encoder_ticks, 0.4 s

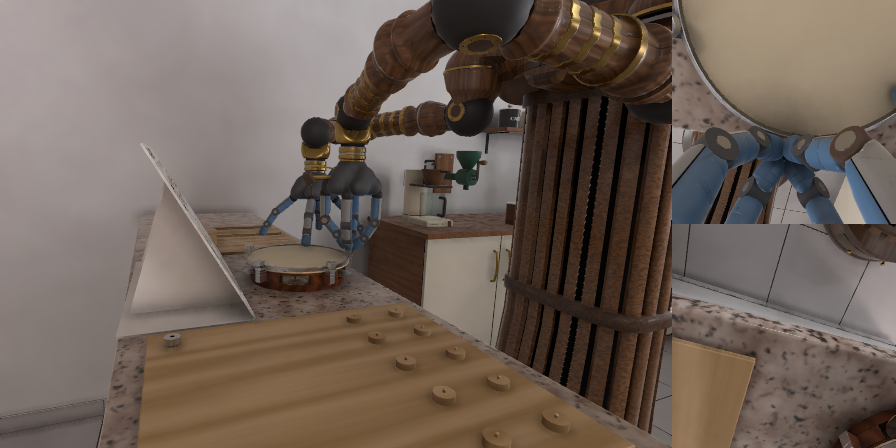R joints 76 88 -100 132 82 -82 -7, 497 -342 909, 2 3 -100, 46 89 4, 195, tips 0 -137 159, 138 0 162, 0 138 162, -138 0 162. L joints 10 96 -100 112 92 -79 -112, 490 -129 942, 0 1 -100, 83 -55 0, 4, tips 0 11 176, 12 0 176, 0 -13 176, -13 0 176. Torso joints 286. Base. Camera 863 655 1121, -39 -91 -16, -92 39 3
2918,3046,916,3546,2982,1112,1967,195,0,-137,159,138,0,162,0,138,162,-138,0,162,2160,3143,913,3321,3097,1150,771,4,0,11,176,12,0,176,0,-13,176,-13,0,176,286,0,0,2048

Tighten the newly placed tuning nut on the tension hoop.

2901,3051,905,3540,2977,1099,1979,195,0,-138,159,139,0,162,1,132,166,-138,0,162,2162,3129,917,3322,3085,1143,282,0,0,8,175,5,0,172,0,-7,173,-7,0,172,289,0,0,2048
